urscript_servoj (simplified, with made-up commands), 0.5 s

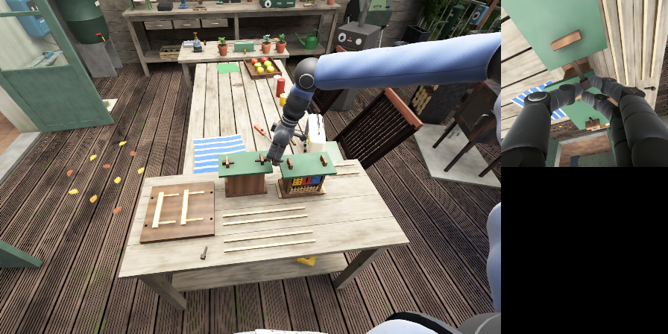R joints 99 42 -112 105 -60 7 -2, 760 -178 229, 3 23 -97, -91 41 7, 1, tips 0 -13 175, 15 16 178, -15 5 174. Torso joints 827. Base. Camera 137 -17 862, 67 -7 -73, -11 -99 0
servoj([1.7266, 0.7404, -1.9565, 1.8361, -1.0515, 0.1135, -0.0410])
rq_move(253)
set_thumb([0.000, -0.013, 0.175])
set_index([0.015, 0.016, 0.178])
set_middle([-0.015, 0.005, 0.174])
set_torso([0.827])
set_base([0.000, 0.000, 0.0000])

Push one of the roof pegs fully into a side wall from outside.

servoj([1.7045, 0.7469, -1.9625, 1.8015, -1.0453, 0.1389, -0.0772])
rq_move(255)
set_thumb([0.000, -0.005, 0.171])
set_index([0.015, 0.001, 0.172])
set_middle([-0.015, 0.006, 0.174])
set_base([0.000, 0.000, -0.0003])
